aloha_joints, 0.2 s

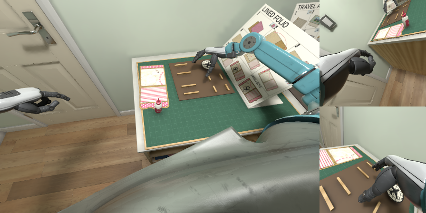R joints 10 66 -4 93 91 -49 -2, 491 -421 93, 3 39 -92, 99 8 7, 94, tips 15 -8 124, 21 101 126, 4 102 125. L joints 71 69 -67 116 84 -53 -5, 471 237 158, 3 -3 -100, -65 76 -4, 0, tips 32 -78 94, 29 -110 121, 5 -40 64. Torso joints 292. Base. Camera 135 -28 531, 46 -21 -86, -41 -91 0
[1.243, 1.196, -1.166, 2.030, 1.465, -0.928, -0.091, 0.00, 0.032, -0.078, 0.094, 0.029, -0.110, 0.121, 0.005, -0.040, 0.064, 0.175, 1.159, -0.064, 1.631, 1.584, -0.862, -0.041, 0.98, 0.015, -0.008, 0.124, 0.021, 0.101, 0.126, 0.004, 0.102, 0.125, 0.292, 0.000, 0.000, 0.000]

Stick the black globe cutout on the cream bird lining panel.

[1.243, 1.196, -1.166, 2.029, 1.466, -0.927, -0.093, 0.00, 0.032, -0.078, 0.094, 0.029, -0.110, 0.121, 0.005, -0.040, 0.064, 0.410, 1.121, -0.199, 1.439, 1.500, -0.968, -0.229, 0.99, 0.015, -0.008, 0.124, 0.021, 0.102, 0.126, 0.004, 0.102, 0.125, 0.292, 0.000, 0.000, 0.000]
